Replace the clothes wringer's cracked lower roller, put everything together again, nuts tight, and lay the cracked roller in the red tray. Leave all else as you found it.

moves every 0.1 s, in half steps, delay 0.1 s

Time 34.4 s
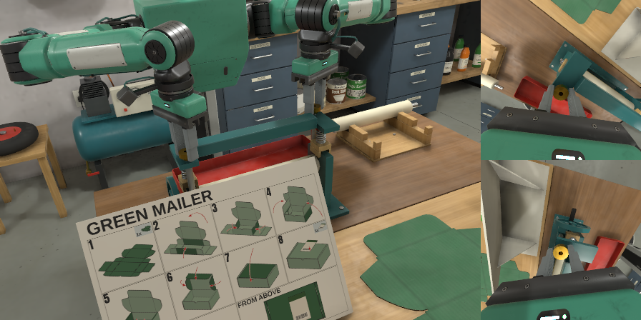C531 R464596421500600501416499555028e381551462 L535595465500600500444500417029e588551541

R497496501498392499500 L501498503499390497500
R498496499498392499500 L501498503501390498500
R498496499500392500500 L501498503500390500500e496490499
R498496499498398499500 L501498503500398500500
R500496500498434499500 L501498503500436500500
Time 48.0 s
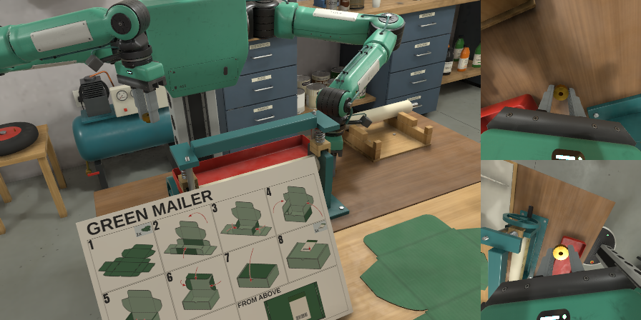C531 R436592461500600500423500563029e346550475 L552657493501600499488500401028e605578567

R447560580
R454576568e447532531
R460586557e459532527
R469594546e466538521
R475602537e476538517
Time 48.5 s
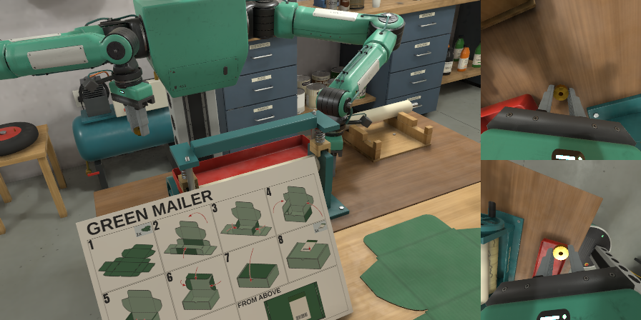C531 R425612478499600500423499564029e333559483 L552657493501600499488500401028e605578566

R483606528
R488608521
R492608514
R494608510
R496596505
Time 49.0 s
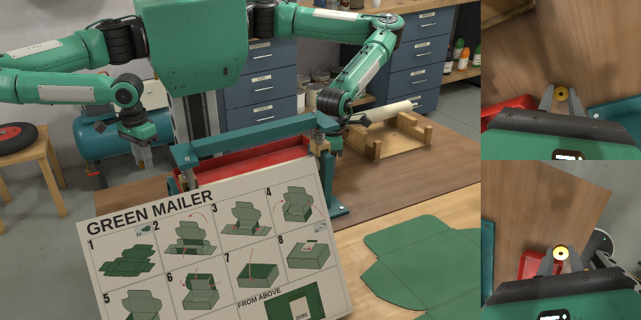C531 R422642483499600501423499563029e331571484 L552657493501600499488500401028e605578566

R499582504e512526492
R501558503
R502538501
R500526500
R499522502
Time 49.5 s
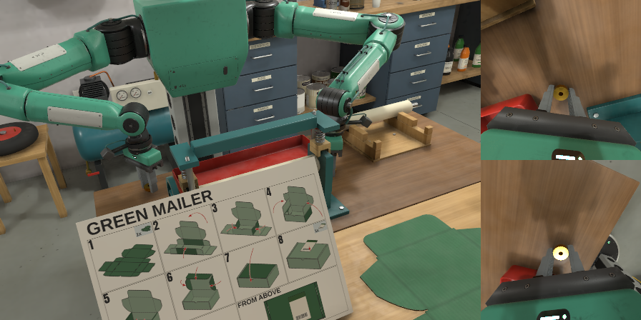C531 R422657483499600501423499563029e333576483 L552657493501600499488500401028e605578566

R499514502
hold
hold
hold
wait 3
R500506500500500500515 L499502502500500500516
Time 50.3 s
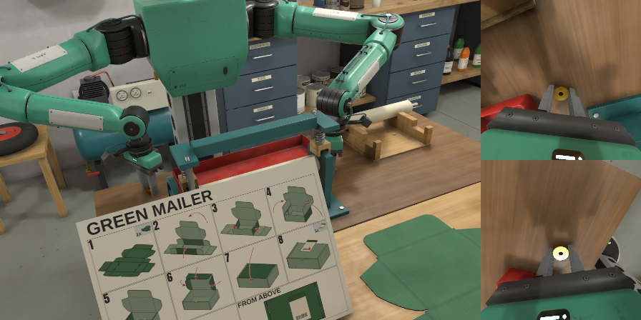C531 R421658483499600500423499563029e333576483 L552657493501600499488500401028e605578566

hold
hold
R499500504
R499486504500502500510 L499482502500498500508
R499462502500504500500 L499460502500496500500
